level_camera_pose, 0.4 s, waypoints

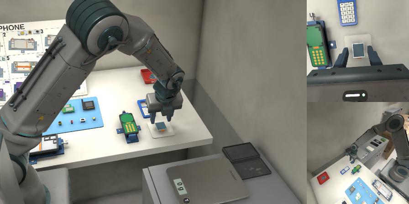R 38 679 888, -7 95 30, 97 0 25, 47. Base. Camera 725, 1 57 82, 100 -2 0
R510670472493595530597500525047 B500500500

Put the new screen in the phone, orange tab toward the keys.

R510674472492595530597500525047
